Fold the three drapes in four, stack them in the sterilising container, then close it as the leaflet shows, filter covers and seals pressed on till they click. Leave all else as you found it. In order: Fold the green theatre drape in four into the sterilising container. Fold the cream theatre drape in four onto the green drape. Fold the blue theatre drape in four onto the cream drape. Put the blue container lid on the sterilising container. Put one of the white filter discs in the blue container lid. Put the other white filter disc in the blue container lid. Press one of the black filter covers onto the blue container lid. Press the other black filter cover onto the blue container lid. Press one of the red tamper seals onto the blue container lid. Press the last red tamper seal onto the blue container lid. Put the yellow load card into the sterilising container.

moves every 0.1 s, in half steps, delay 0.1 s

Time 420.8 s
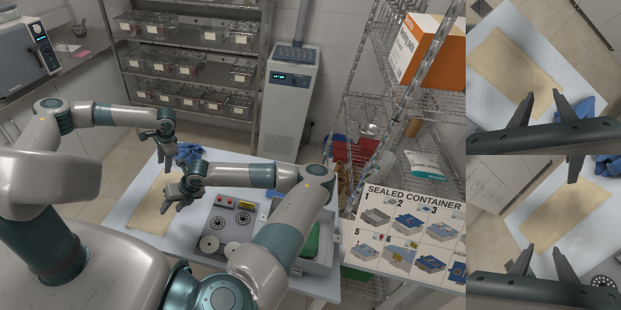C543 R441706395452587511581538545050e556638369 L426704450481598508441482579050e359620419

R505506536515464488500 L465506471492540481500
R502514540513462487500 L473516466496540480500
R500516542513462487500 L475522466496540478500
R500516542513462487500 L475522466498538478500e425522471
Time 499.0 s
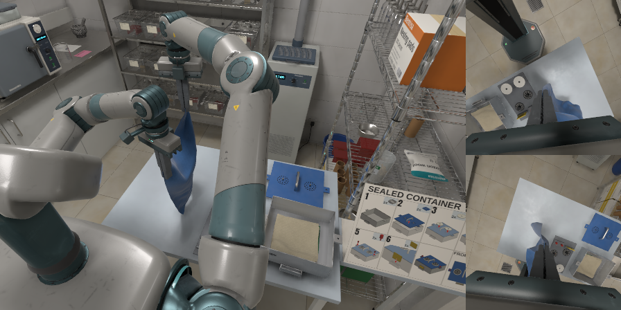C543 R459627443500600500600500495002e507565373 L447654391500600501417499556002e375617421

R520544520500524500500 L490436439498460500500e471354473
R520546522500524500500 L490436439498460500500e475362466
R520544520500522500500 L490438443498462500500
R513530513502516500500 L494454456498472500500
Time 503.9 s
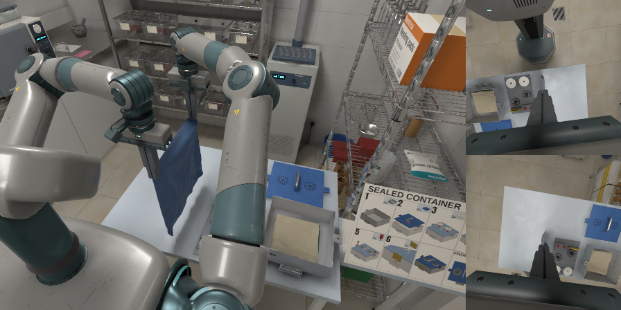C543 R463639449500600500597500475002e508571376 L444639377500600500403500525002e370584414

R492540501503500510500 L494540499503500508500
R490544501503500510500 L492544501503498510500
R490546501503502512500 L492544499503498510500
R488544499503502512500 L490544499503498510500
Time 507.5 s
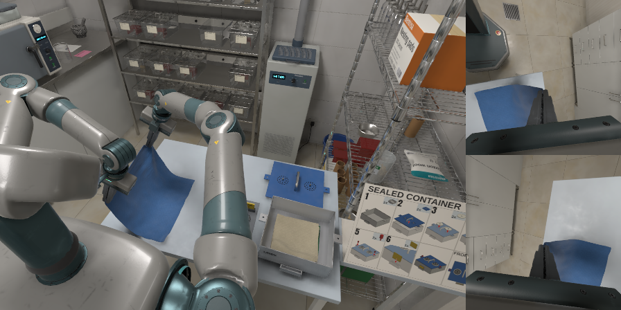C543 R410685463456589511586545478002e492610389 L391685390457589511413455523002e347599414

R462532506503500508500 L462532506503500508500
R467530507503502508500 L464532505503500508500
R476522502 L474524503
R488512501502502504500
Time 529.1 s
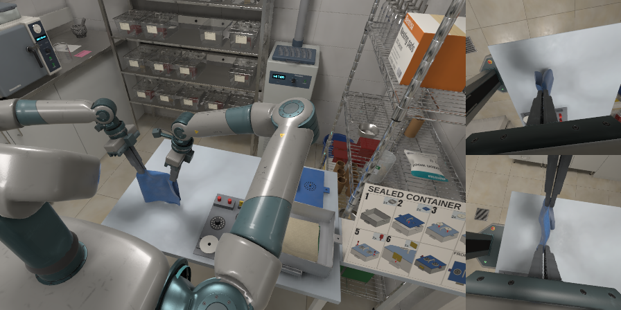C543 R444685416472596507527500596005e536593377 L413685425528596491527501596003e315611400

hold
hold
hold
hold
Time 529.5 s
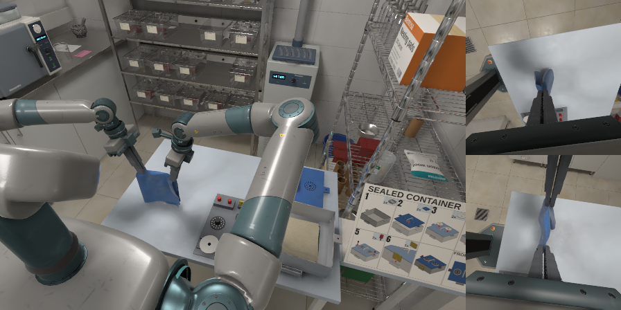C543 R444685416472596507527500596005e536593377 L413685425528596491527501596003e315611400

hold
hold
hold
hold
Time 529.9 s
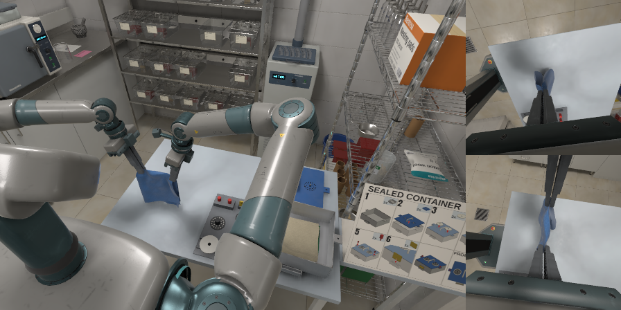C543 R444685416472596507527500596005e536593377 L413685425528596491527501596003e315611400

hold
hold
R520482502 L518482502500498502500e519484512
R537464508502498500500 L535464509e534474521
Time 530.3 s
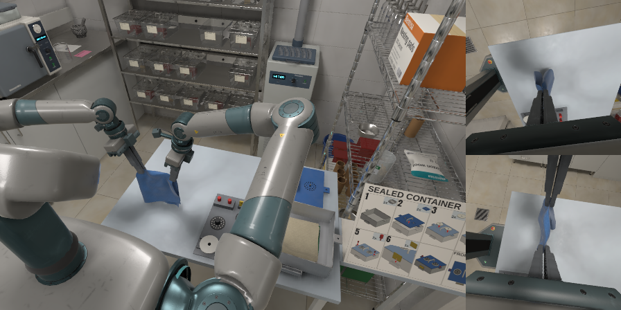C543 R444685416472596507527500596005e536593377 L413685425528596491527501596003e315611400

R554448515 L552450513502496502500
R560444516e538480474 L558444514
R560444516e536480474 L560442514
R562444516500498498500 L562444514502498500500
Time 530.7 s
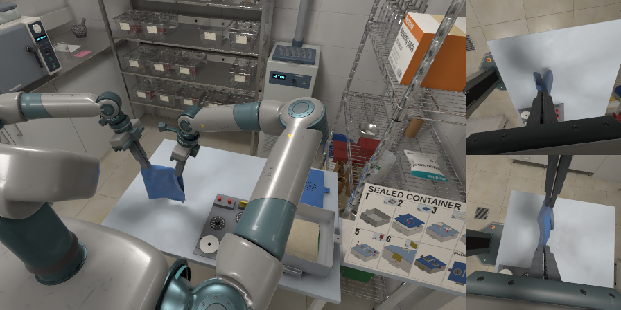C543 R450679418472596508526500597005e541590374 L420679427528596492526500597003e321606403

R573450509502498498500 L573450509
R589460501504498498500 L589460501504498500500
R602468494506500497500 L602466494506498499500e586472536
R610472491506500497500 L610470491508498499500e590470533
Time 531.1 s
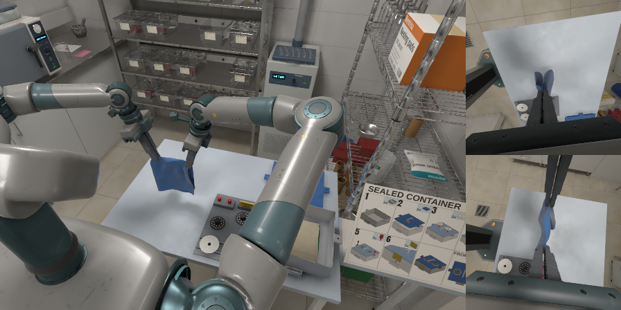C543 R459672421472596508525499597005e549587368 L428672429528596493525500597003e330602408

R611472489506500497500 L609472489508500499500e595470531
R607474490506500497500 L607474490508500497500e599474529
R606480490508500497500 L606480492508500497500
R606488492510500497500 L606488494510500497500
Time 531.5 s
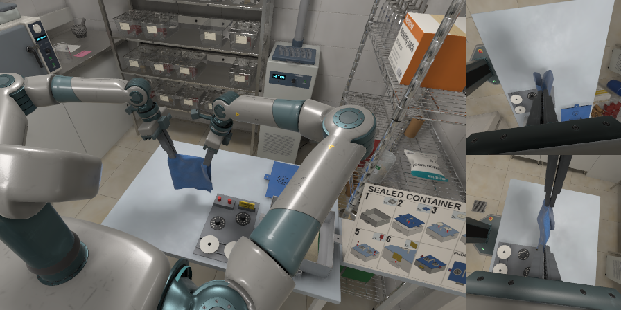C543 R478667420473595512525495597005e561587359 L447667428529596497525496597003e345597413

R606494494512502497500e562508438 L606496496512502497500
R606498494512502495500 L606498496512502497500
R606498494512502495500 L606500496512502497500
R604498492512502495500 L606498496512502497500e599492510
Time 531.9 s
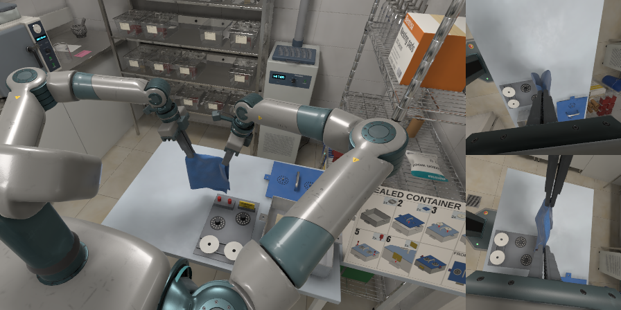C543 R493666419474595516525491596005e572588348 L462665427530595501525492596003e359594416

R604498494512502495500 L606500496514502497500e601490506
R604498494512502495500 L606500496514502497500e601490502
R604498494512502495500 L604500494514500497500e602496500
R604498494512502495500 L604498494514500495500e600498496
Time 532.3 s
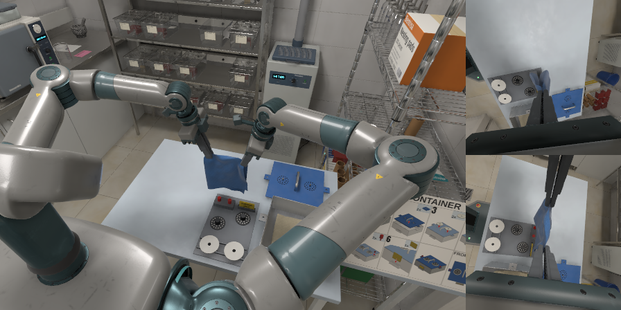C543 R512666419476594523526483595005e581590337 L481665427531595507526484595003e375593417

R604498494512502495500 L604498496514500495500e600502494
R604498494512502495500 L604500496512502495500e600502490
R604496494512502495500 L604500496512502497500
R602496494512502497500 L602500496512502497500
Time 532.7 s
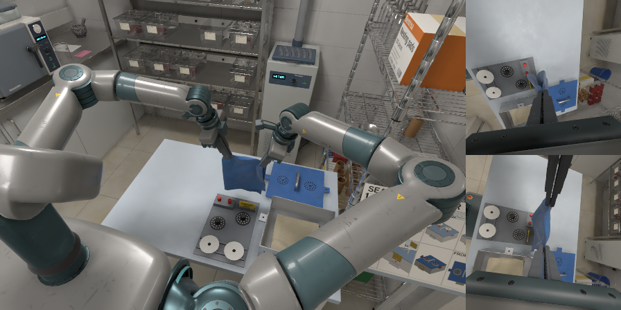C543 R526666418478593529526478594005e588594326 L496665427533594512526478594003e390592417

R602498494512502497500 L602498496514502497500
R602498496512502495500e525524445 L602500498514502495500
R599502502512502495500e520522456 L599504502514502495500
R593506509514502495500e516522462 L594508511516502494500
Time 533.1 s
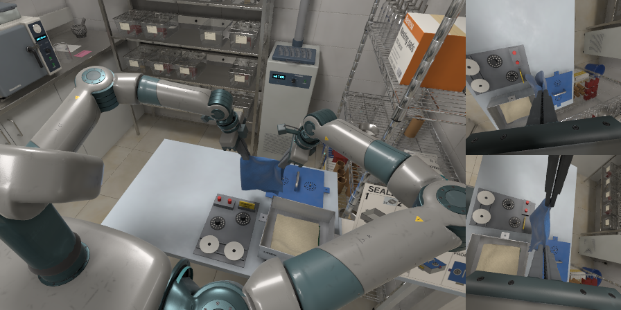C543 R545666417479591535527471592005e594599316 L514665426535592518527472592003e406592414

R590510515514502495500e515524466 L590510517516500494500
R588512518516502494500e513524469 L588512522518500494500
R588510518516502494500 L588512522516500494500
R588510518515502492500 L588512520516502494500
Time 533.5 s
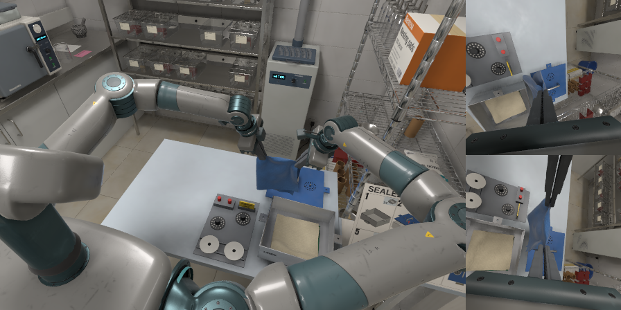C543 R560667420482589542527464589005e596602310 L530667429537589525526464590003e419595410

R588508518515502492500 L588512520516502494500e589530461
R588510520515502492500 L588512520518502494500
R588510520516502494500 L588512520518502494500
R584510518516502494500 L584512518518500494500
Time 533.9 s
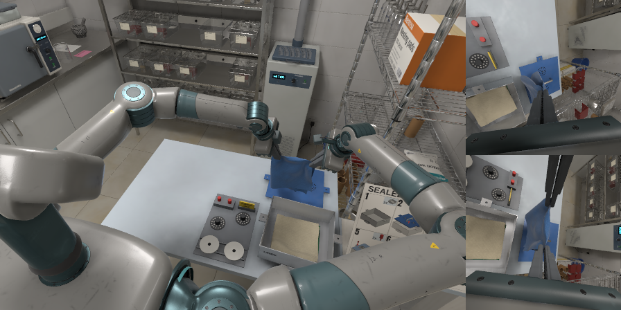C543 R574670423485586549526456586005e598605306 L544669432540586531526457586003e432599404

R561506510 L562508514
R535502505 L535502507508500497500
hold
hold
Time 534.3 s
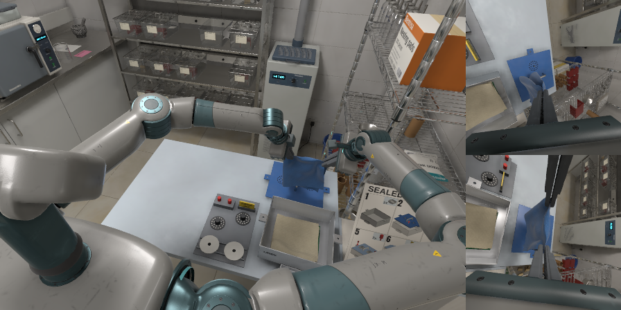C543 R586671425486583554526450583005e599608303 L556671435541583537526451583003e443604398

hold
hold
hold
hold
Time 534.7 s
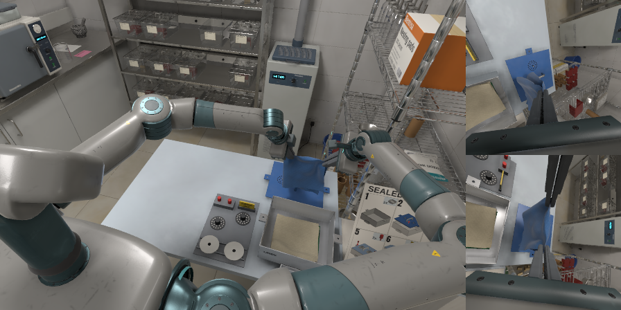C543 R586671425487583554526450583005e599609303 L556671435542583537526450583003e443604398

hold
hold
hold
R495510494 L493512495
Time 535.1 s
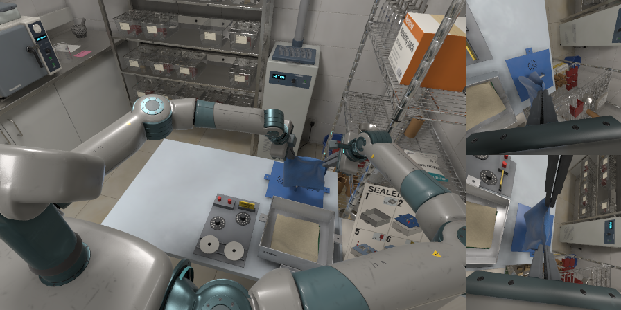C543 R586671425487583554526450583005e599609303 L556671435542583537526450583003e443604398

R495524490 L493526491
R493536489 L493538487
R493538487 L493542487
R492540485 L493542487e504524500
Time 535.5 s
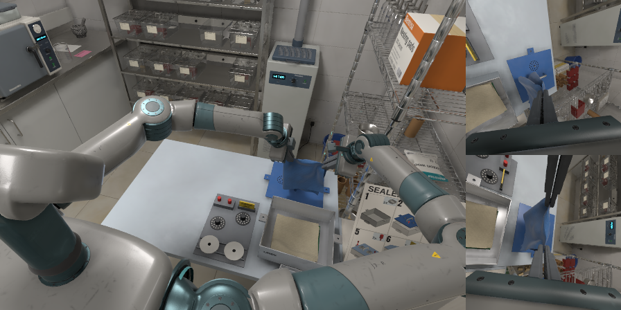C543 R586674425487583554526450583005e599610303 L556674434542583537526450583003e443606399

R492538483 L490542483500502500500e502518500
R491530473500498500500 L489532473
R488518463e504506480 L488520463
R487510453498500500500 L487510453498500500500
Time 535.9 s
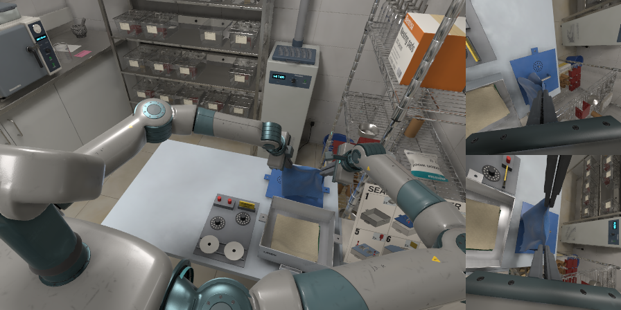C543 R585681422487583554526450583005e600612301 L555681432542583537526450583003e443608399

R487506449498500500500 L485506449
R487504447 L485504447498500500500
R487506447498500500500 L485504447498500500500
R487506449498500502500 L485504447
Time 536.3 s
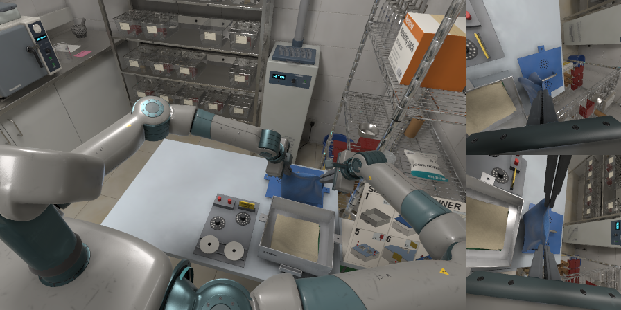C543 R583683415486583554526451583005e601613295 L553683424542583536526451583003e442606400

R487504449496500502500 L487504449498500502500
R487504447 L487506447496500502500
R487504447 L487506447
R487510449498500500500 L485510449e506498495
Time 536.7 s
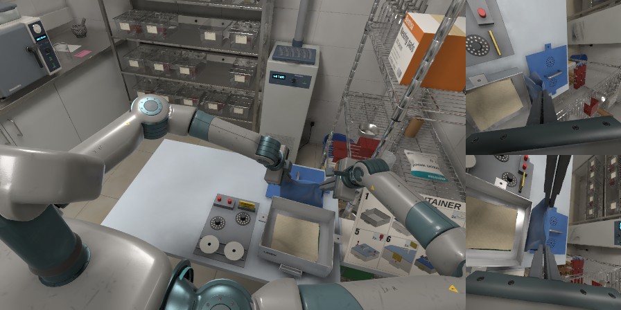C543 R582684407486584552526452584005e601615288 L552684416542584535526452584003e441605400

R487514451498500500500 L485514451498500500500e508500495
R487518451496500500500 L485518451496500500500e506500495
R487518451 L487520451
R487518453496500500500 L487520451496500502500
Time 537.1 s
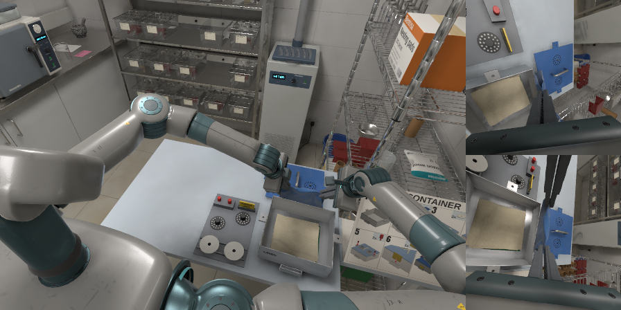C543 R580686399485584551527453584005e602617281 L550687409541585534526453584003e441604399

R487520453 L487520453
R487520453496500500500 L487518453
R487520453 L487520453496500500500
R490522457 L488522457
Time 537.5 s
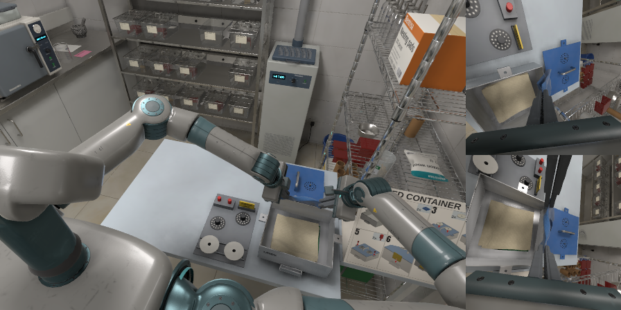C543 R579690392485585550527455585005e601619275 L549690401541585532527455585003e443604399

R490526461498500500500 L488526461496500500500
R491528465496500502500 L489528465
R491530467 L489530467498500502500
R491530469496500500500 L491532467498500502500
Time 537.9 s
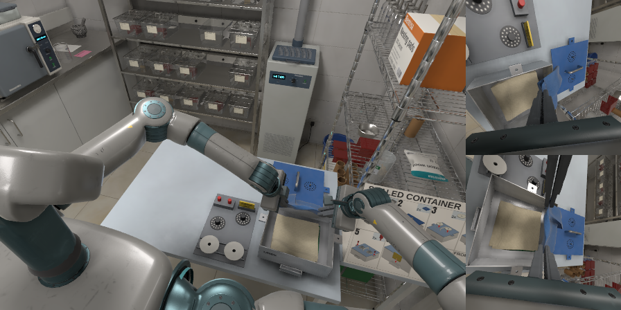C543 R577694385485586549527456586005e601621270 L547694395541586531527457586003e443606399

R491530469 L491532469496500502500e513520493
R491530467498500500500 L491532467e511518493
R491530467496500500500 L491530469496500500500
R491532465496500502500 L491532465496500500500e506540499
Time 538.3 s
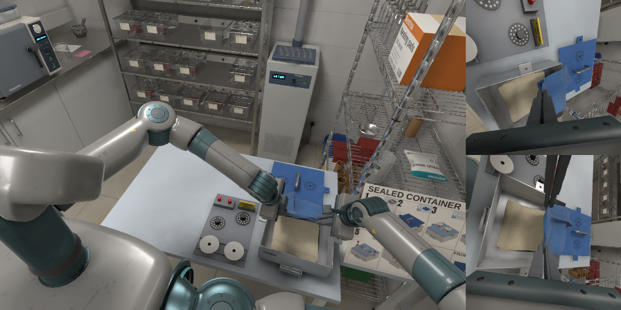C543 R576699381484587547527458587005e601622267 L546700390540587529527458587003e445609398

R490534463494500503500 L491534465494500503500e500554504
R490536463492500503500 L488536463492500503500e500558504
R490536463492500501500 L488536463492500503500e504546500
R490536463492500501500 L488538463492500503500
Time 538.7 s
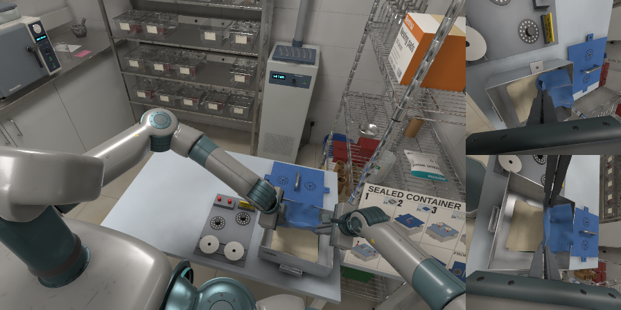C543 R575705375483588545528461588005e600623264 L545705385539588527528461588003e445616398

R490536461492500503500 L490536461492500503500
R490534461490500503500 L490534461492500503500
R490530461490500503500 L490530461492500503500
R490526463490500503500 L490528463490500503500
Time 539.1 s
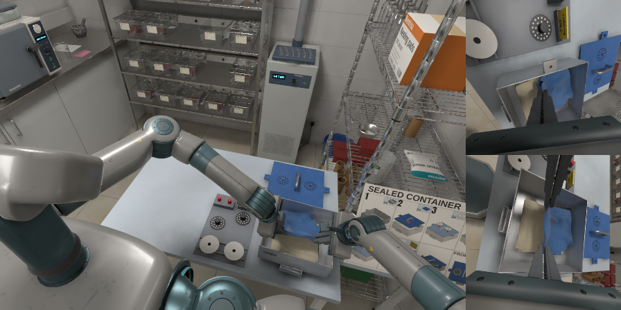C543 R574711369482590541528465589005e600623262 L544711379537590523528466590003e446621398

R490526463490500503500 L490526463490500503500
R490526463490500503500 L490526463490500503500e498542498
R491524465490500503500 L490524463490500503500e498550498
R493516473 L491518473e498546498
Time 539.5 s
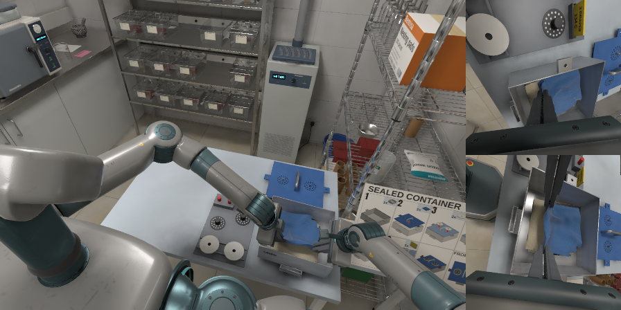C543 R573716364480591536529470591005e600624261 L543716373536592518529471591003e447625397

hold
R497502492
R498500496498500500500
hold
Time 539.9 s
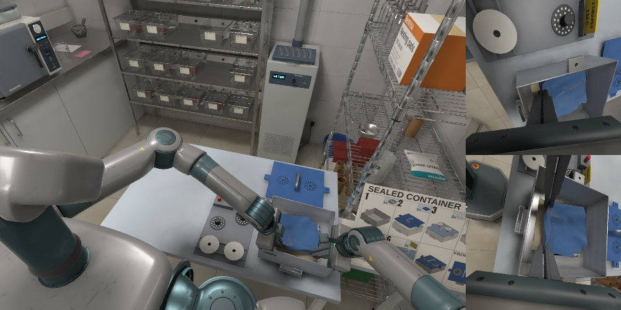C543 R572718361479592533529473592005e599625260 L542719370535592515529474592003e446631397

hold
hold
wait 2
R494496499 L494498501
hold
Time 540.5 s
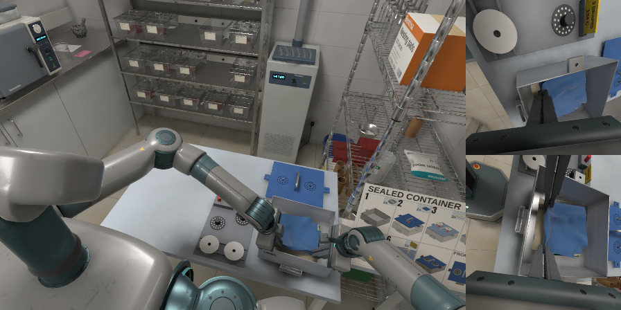C543 R572719360479592533529474592005e599625260 L542719370535592515529474592003e446631397

hold
hold
L496496498
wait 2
R497500494494502501500 L496500496494502503500
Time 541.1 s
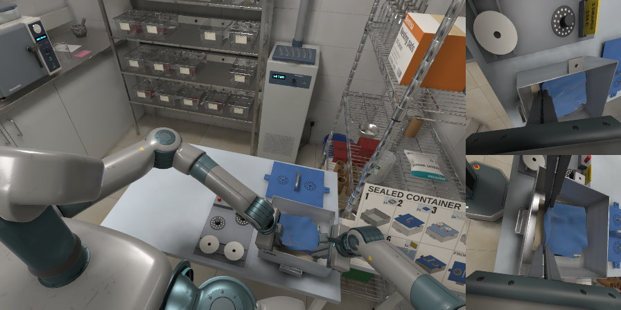C543 R572718360479592533529474592005e599625260 L542719370535592515529474592003e446631397

R497502490488504503500 L497502494486504503500
R497504486482504506500 L497504494482506506500
R497504486480506506500 L499504494480506506500
R496504484480506506500 L499504492480506506500
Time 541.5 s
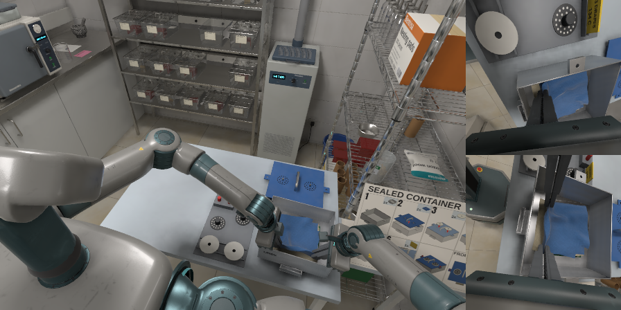C543 R572719359478593529531479593005e600624262 L542719369534594510531479593003e445632398

R498504484480506506500 L499504490481506508500
R498504484480506506500 L499502490481506508500
R497504486480506506500 L499502492480506506500
R497502490
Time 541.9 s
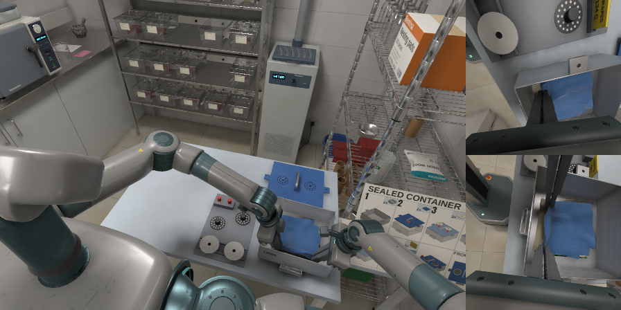C543 R572720357476595519534490593004e601624266 L542720368530595499535490593003e444635398

hold
R498498496496500500500
L498498496498500500500
hold
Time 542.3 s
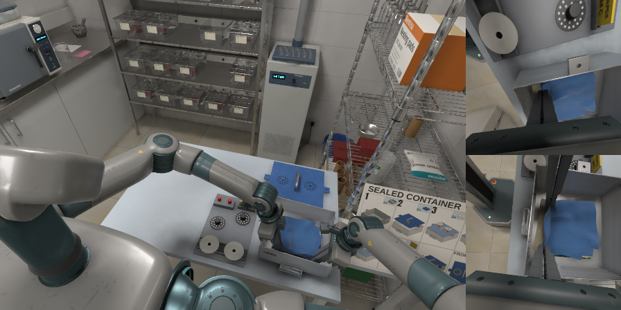C543 R572721356474596514536496593004e601624269 L542720368529595493536496593003e443637398

hold
hold
R498498502506500497500 L496500500508500499500
R500498504514498495500 L496500502514498497500
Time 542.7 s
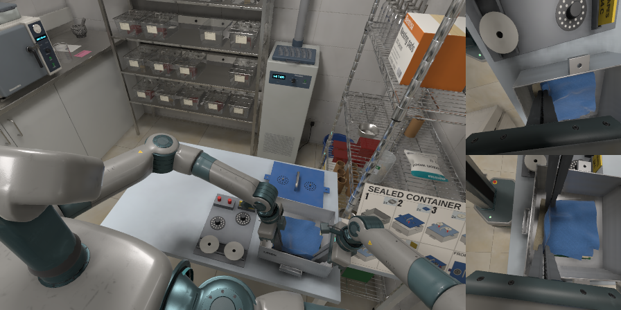C543 R572721356474596514536496593004e601624269 L542720368529595492536497593003e443637398

R501498506519498492500 L498500502520496494500
R501498508521498492500 L498500504521496492500e512476495
R501498510521498492500 L496502504521496492500
R501498510519496492500 L498500504521496492500
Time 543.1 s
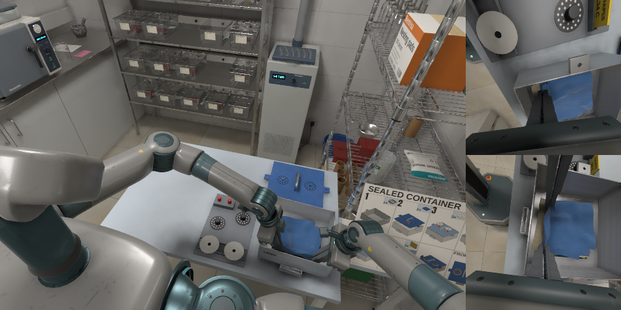C543 R572721357477595521535488593004e600624265 L542721368531595501535488593003e444635398

R499496508516498494500 L498500504
hold
hold
L496498500502500500500
